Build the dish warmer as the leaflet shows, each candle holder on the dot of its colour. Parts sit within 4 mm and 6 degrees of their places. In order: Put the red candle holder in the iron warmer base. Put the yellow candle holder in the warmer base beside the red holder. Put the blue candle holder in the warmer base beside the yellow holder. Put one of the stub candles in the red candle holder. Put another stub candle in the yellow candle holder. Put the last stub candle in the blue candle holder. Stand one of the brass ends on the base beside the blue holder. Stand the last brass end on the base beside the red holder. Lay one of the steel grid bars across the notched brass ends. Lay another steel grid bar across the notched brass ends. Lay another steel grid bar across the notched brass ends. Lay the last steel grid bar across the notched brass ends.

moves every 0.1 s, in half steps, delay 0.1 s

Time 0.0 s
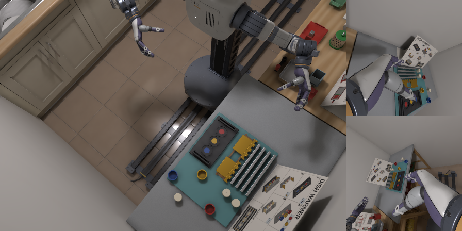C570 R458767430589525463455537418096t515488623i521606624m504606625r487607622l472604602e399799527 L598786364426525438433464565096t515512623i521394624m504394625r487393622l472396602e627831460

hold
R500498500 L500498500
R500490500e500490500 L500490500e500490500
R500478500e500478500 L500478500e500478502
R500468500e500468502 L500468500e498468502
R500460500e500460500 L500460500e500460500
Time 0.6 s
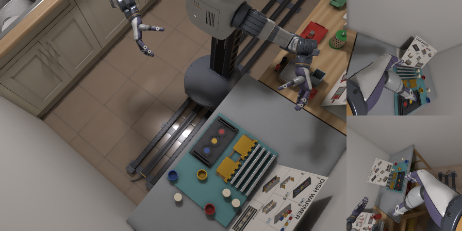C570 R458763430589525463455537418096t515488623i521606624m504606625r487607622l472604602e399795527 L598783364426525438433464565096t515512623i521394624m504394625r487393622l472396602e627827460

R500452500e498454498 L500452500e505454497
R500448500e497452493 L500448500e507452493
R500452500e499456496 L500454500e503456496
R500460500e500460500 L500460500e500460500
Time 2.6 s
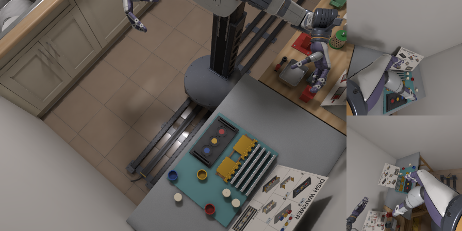C570 R458718430589525463455537418096t515488623i521606624m504606625r487607622l472604602e399750526 L598737364426525438433464565096t515512623i521394624m504394625r487393622l472396602e628782459

R500480500e501474506 L500480500e493476507
R500490500 Le497490504
R500496500 L500498500
hold
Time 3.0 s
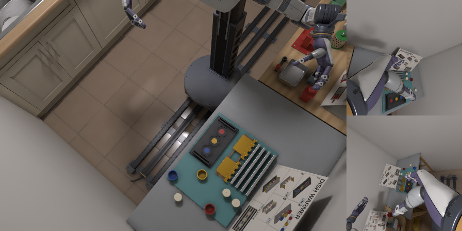C570 R458714430589526463455537418096t515488623i521606624m504606625r487607622l472604602e399746527 L598734364426525438433464565096t515512623i521394624m504394625r487393622l472396602e627779460

hold
L500498500
hold
R494502497503500492500 L488508496500504498500
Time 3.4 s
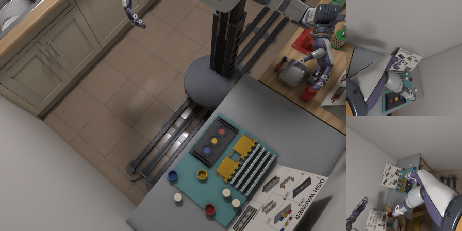C570 R458714430589525463455537418096t515488623i521606624m504606625r487607622l472604602e399746527 L598733364426525438433464565096t515512623i521394624m504394625r487393622l472396602e627779460

R489506490509502479500 L471520488501510494500
R483512481515504466500 L459528480501512492500
R475514476519506454500 L453532477499514490500
R474516474522506449500 L451534479500516488500
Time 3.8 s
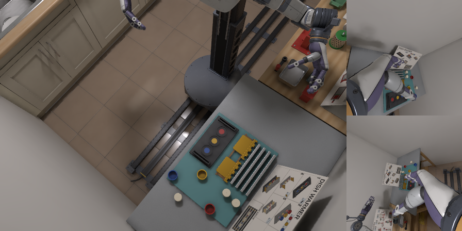C570 R455715427592511462462551423096t515488623i521606624m504606625r487607622l472604602e401750527 L591738361423529443436466569096t515512623i521394624m504394625r487393622l472396602e627779458

R473516476522508449500 L450534481499516490500
R471516478522508449500 L450534483501516490500
R469514479520510448500 L450532485499516490500
R469514477520510448500 L447532486499516490500
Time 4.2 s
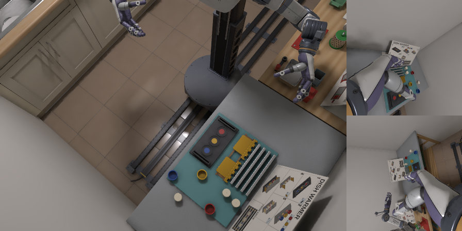C570 R449718421588481457483574435096t515488623i521606624m504606625r487607622l472604602e403756527 L580746357419536453443471577096t515512623i521394624m504394625r487393622l472396602e627780455

R467516479520510448500 L445532488499516490500
R464516481520512448500 L447532488499514490500
R464514481520514448500 L447532490498514488500
R464514483520512448500 L445530492498516488500
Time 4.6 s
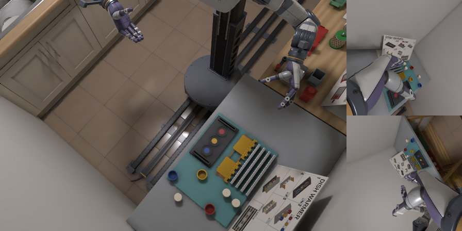C570 R441720416571457445510584447096t515488623i521606624m504606625r487607622l472604602e406761529 L568754354417542462450476583096t515512623i521394624m504394625r487393622l472396602e627780451

R462514484520514448500 L444530494497516490500e506494475
R462514486520514448500 L444530494497514490500e504494474
R461514488518514448500 L444530496498514488500
R461514488517514450500 L444528498498514488500
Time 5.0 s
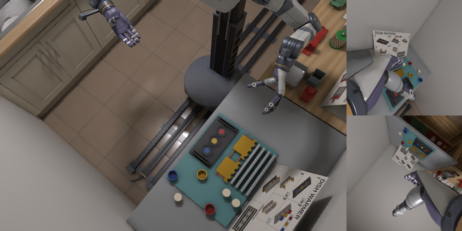C570 R431722412545443431539582457096t515488623i521606624m504606625r487607622l472604602e408764531 L555761353417548471458482589096t515512623i521394624m504394625r487393622l472396602e627779445

R463514491518514448500 L442528498496514487500
R463514492516514446500 L442530498496512487500
R465514493514514447500 L443530500496512485500
R464514495514512447500 L443530500496512485500
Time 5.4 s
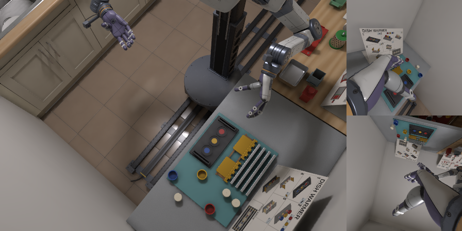C570 R422725410513440421565566461096t515488623i521606624m504606625r487607622l472604602e410766534 L543768353420556478466488593096t515512623i521394624m504394625r487393622l472396602e626779436

R466514495514512447500 L443530500496510485500
R468516497514512445500 L441530499494508483500
R470516500512512445500 L444530498494506483500e477504450
R472516500510512445500 L444532496494504483500
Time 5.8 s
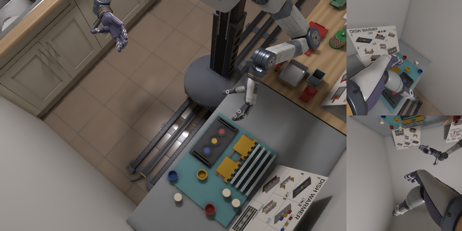C570 R413729409482450415583539460096t515488623i521606624m504606625r487607622l472604602e410765538 L530775353426564481472496596096t515512623i521394624m504394625r487393622l472396602e621780426

R476514500510512447500 L446534496494502483500
R477514503508512447500 L444534494494498483500
R477514505506512444500 L445536492495494481500
R481516505506512444500 L444534494494490483500
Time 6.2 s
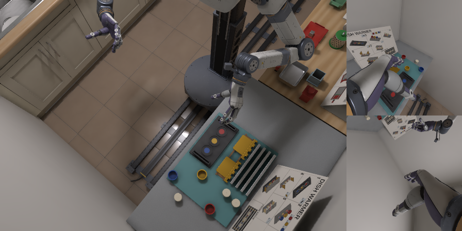C570 R407733409457469415588506453096t515488623i521606624m504606625r487607622l472604602e409763541 L519782352435573478472504596096t515512623i521394624m504394625r487393622l472396602e610785417

R481516505504512446500 L444534496494486485500
R485516506502512446500 L445530500496486489500
R487516506502512446500 L451526505497486492500
R487516508500512445500 L467516505499490496500
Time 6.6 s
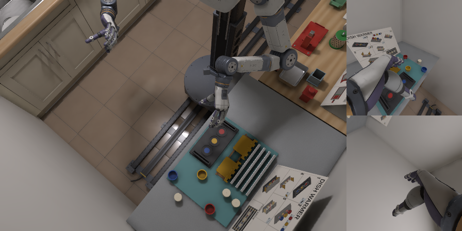C570 R403737410443490419581475446096t515488623i521606624m504606625r487607622l472604602e409761543 L508789351444578470464510593096t515512623i521394624m504394625r487393622l472396602e597791415

R491518509498512445500
R493518509496512445500
R495516509494514447500
R494520511494516447500
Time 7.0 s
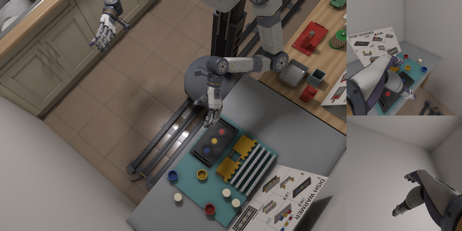C570 R400742413436518425554441440096t515488623i521606624m504606625r487607622l472604602e411764544 L504791351447579467460511591096t515512623i521394624m504394625r487393622l472396602e591793415

R492522511494516447500
R492524513494516447500
R494526513491518448500
R496528514489518450500e530540490
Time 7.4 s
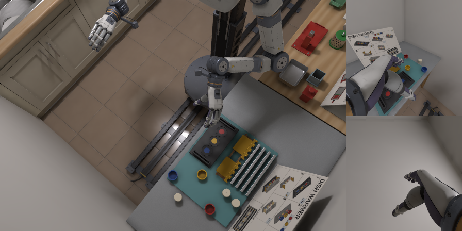C570 R398748415440540431518423439096t515488623i521606624m504606625r487607622l472604602e416772542 L504791351447579468461511591096t515512623i521394624m504394625r487393622l472396602e591793415

R496532516489520448500 Le503496494
R497534518491522448500
R497536518491524450500
R497540520489526450500
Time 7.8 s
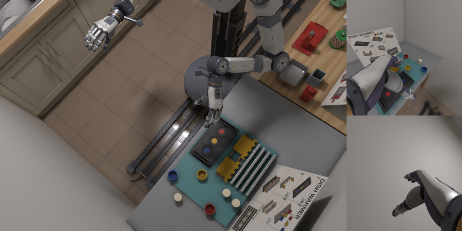C570 R398756419449557436477419446096t515488623i521606624m504606625r487607622l472604602e424781540 L504791351447578467460511591096t515512623i521394624m504394625r487393622l472396602e591793415

R499544522491526452500
R500550524491528452500
R502552525491528454500
R504556527493530454500e555536482
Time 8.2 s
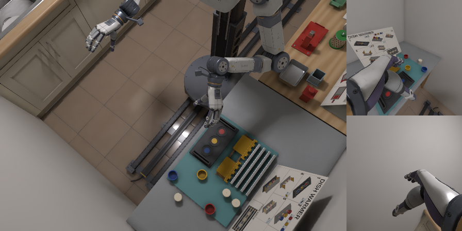C570 R398767425460570440439431461096t515488623i521606624m504606625r487607622l472604602e437792536 L504791351447578468460511591096t515512623i521394624m504394625r487393622l472396602e591793415

R506558529495532455500
R509562532497534455500
R513566532497534455500
R512558528498528461500
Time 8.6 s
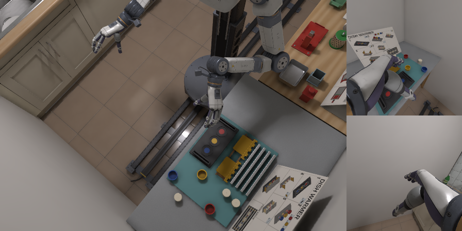C570 R400781431472579445412456482096t515488623i521606624m504606625r487607622l472604602e451799532 L504791351447579468461511591096t515512623i521394624m504394625r487393622l472396602e591793415

R509546524498522469500
R504528515501514482500
hold
hold
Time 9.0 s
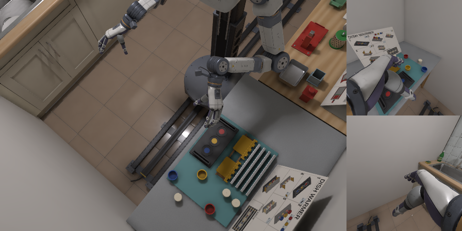C570 R402789436480583447404474495096t515488623i521606624m504606625r487607622l472604602e456801530 L504791351447578468460511591096t515512623i521394624m504394625r487393622l472396602e591793415

hold
hold
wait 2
Ri499500500m500490500r500497501
Ri497500500m500466493r500476499l501488505
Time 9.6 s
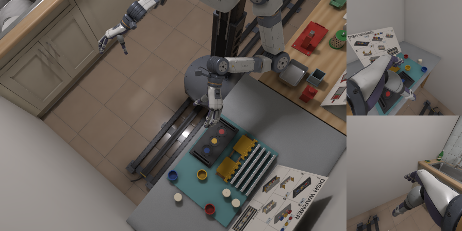C570 R402789436480583448404474496096t515488623i521606624m504606625r487607622l472604602e456801530 L504791351447578468460511591096t515512623i521394624m504394625r487393622l472396602e591793415

Ri495500500m501445471r501442481l504457504
Ri495500500m502451457r502440455l507437480
Rm502473461r503462450l506450456
Rm501492480l503478458
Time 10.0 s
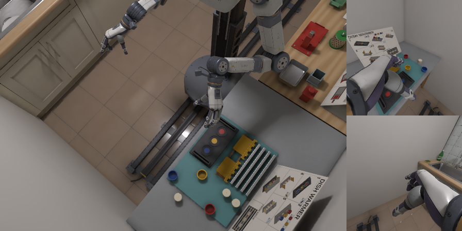C570 R402789436480583448404474496073t515488623i516605624m505547591r489543591l477548596e456801530 L504791351447578468460511591096t515512623i521394624m504394625r487393622l472396602e591793415

Rm501497492r501499489l500498476
Rm500500495r500500498l500501494
Rr500501496l500501496
hold
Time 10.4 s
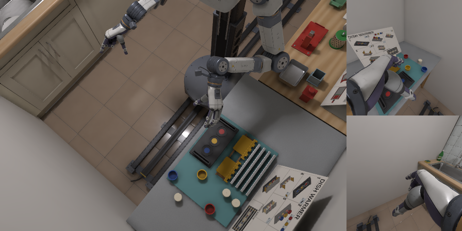C570 R402789436480583448404474496072t515488623i515605624m506543577r490539570l478538562e456801530 L504791351447578468460511591096t515512623i521394624m504394625r487393622l472396602e591793415

Rr500500498 B501500504
Rr500500499 B504500511
B507500519
B510500526
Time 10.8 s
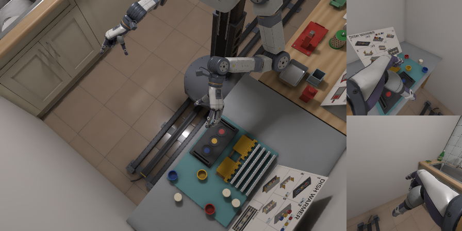C570 R403789432481583447404474493072t515488623i515605624m506544575r490540567l478539560e454801526 L507791350448578466458511590096t515512623i521394624m504394625r487393622l472396602e593793415

B512500534
B515499541
B518498547
B521498553
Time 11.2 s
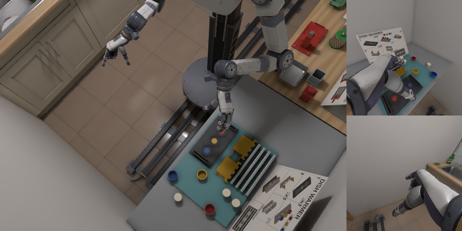C570 R407789413487583446405474483072t515488623i515605624m506544575r490540567l478539560e447801511 L520791343452578461449511585096t515512623i521394624m504394625r487393622l472396602e598793418

B523496559
B525494564
B528494568
B530492572
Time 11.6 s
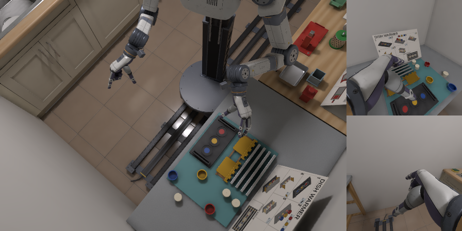C570 R417789384498583444410474465072t515488623i515605624m506544575r490540567l478539560e439801486 L541791336460578453434511574096t515512623i521394624m504394625r487393622l472396602e604793424

B531488577
B531486578
L497500500 B531484580
B531482581
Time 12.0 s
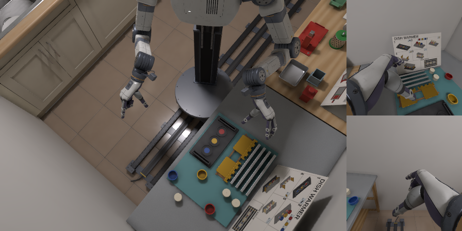C570 R435789350511583445421474445072t515488623i515605624m506544575r490540567l478539560e431801455 L567791333472578445418511557096t515512623i521394624m504394625r487393622l472396602e607793434

B531480581
B529477582
B527476581
B525476579
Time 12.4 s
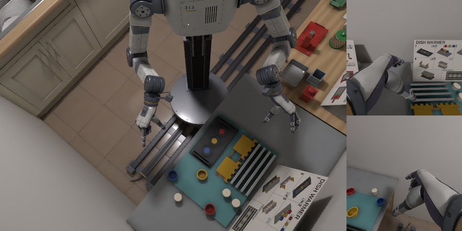C570 R459789322524583450437474427072t515488623i515605624m506544575r490540567l478539560e428801423 L590791338487579439407511534096t515512623i521394624m504394625r487393622l472396602e603793446

B522475577
B519475574
B517477569
B514478564
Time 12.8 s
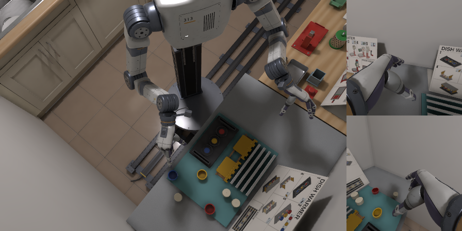C570 R483789304535583457455474414072t515488623i515605624m506544575r490540567l478539560e429801396 L607791351501578438401511512096t515512623i521394624m504394625r487393622l472396602e595793459

B511479559
B509481553
B507483548
B506485542
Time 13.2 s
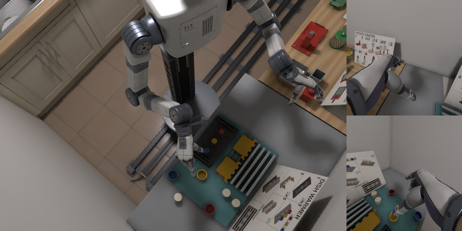C570 R503789297542583464471474408072t515488623i515605624m506544575r490540567l478539560e433801378 L617791364512578439401511494096t515512623i521394624m504394625r487393622l472396602e586793469

B504488535
B503490528
B502493519
B501496512
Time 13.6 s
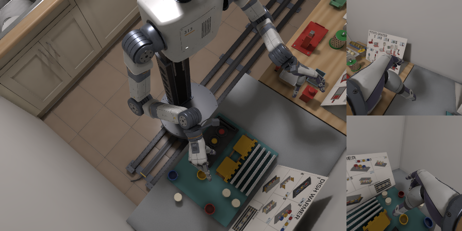C570 R514789295546583468481474405072t515488623i515605624m506544575r490540567l478539560e436801370 L621791374519578441402511484096t515512623i521394624m504394625r487393622l472396602e580793474

hold
hold
hold
hold
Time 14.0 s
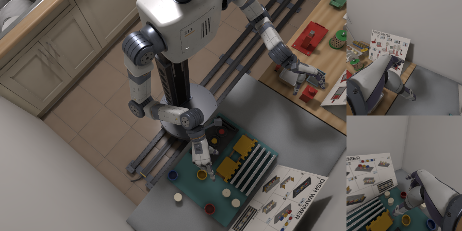C570 R516789295546583469482474405072t515488623i515605624m506544575r490540567l478539560e436801370 L621791375519578441402511483096t515512623i521394624m504394625r487393622l472396602e580793474

hold
hold
E487503
E461510
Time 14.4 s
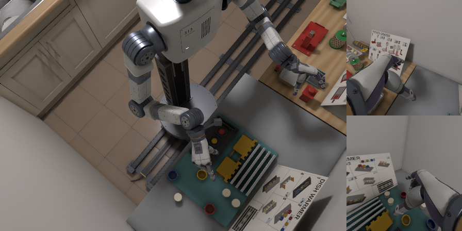C570 R515789295546583469482474405072t515488623i515605624m506544575r490540567l478539560e436801370 L621791375519578441402511483096t515512623i521394624m504394625r487393622l472396602e580793474

E428519
E397527
E375532
E366534
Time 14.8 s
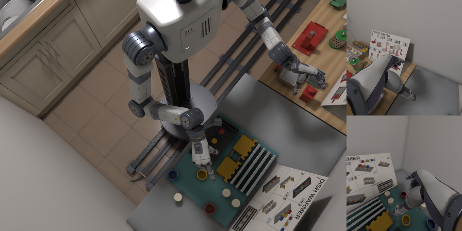C570 R516789295546583469482474405072t515488623i515605624m506544575r490540567l478539560e436801370 L621791375519578441402511483096t515512623i521394624m504394625r487393622l472396602e580793474

E372533
E392528
E424520
hold
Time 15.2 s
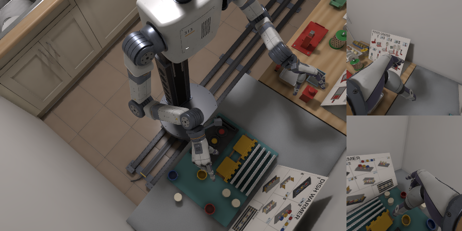C570 R515789295546583469482474405072t515488623i515605624m506544575r490540567l478539560e436801370 L621791375519578441402511483096t515512623i521394624m504394625r487393622l472396602e580793474

hold
hold
hold
hold
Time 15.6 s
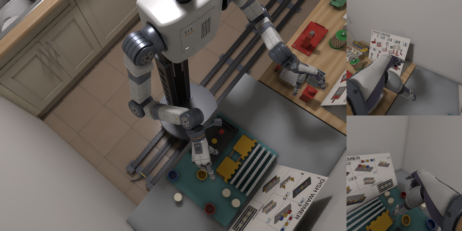C570 R516789295546583469482474405072t515488623i515605624m506544575r490540567l478539560e436801370 L621791375519578441402511483096t515512623i521394624m504394625r487393622l472396602e580793474

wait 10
R499502497t500501501i500498501
R492516486503500499500t500512502i500483502
R482532471505500496500t500512501
R473550454508500493500t500513501i500487500
R467562442511500493500i500498499
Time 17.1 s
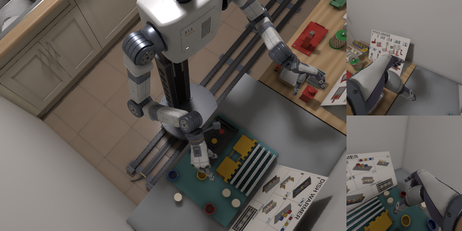C570 R513794291548583471482477404055t515497624i515589626m506544575r490540567l478539560e433800370 L621791375519578441402511483096t515512623i521394624m504394625r487393622l472396602e580793474

R464568435511498493500i500496500
R463570432512498491500t500503498i500497500e464486482
R462570434512500491500t500498499i500496500e471484479
R463568437511500493500t500511500i501485499m500500498r500500498l501500498e477486475
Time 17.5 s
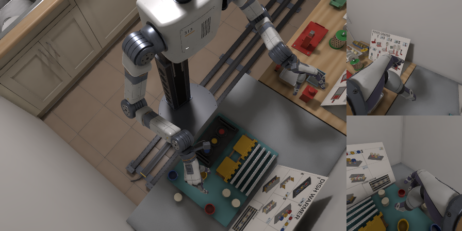C570 R506809277554582479482487403045t515505625i515585625m506544575r490540567l478539560e426797366 L621791375519578441402511483096t515512623i521394624m504394625r487393622l472396602e580793474

R464568435509500492500t500502500i500497500m500500499r500500499l501500500e482486471
R467570437509500492500t501515499i501489499m500500498r500500498l500500499
R478576441511500493500t500499499i499508500m500500501r500500501l500500501
R494576450508500493500
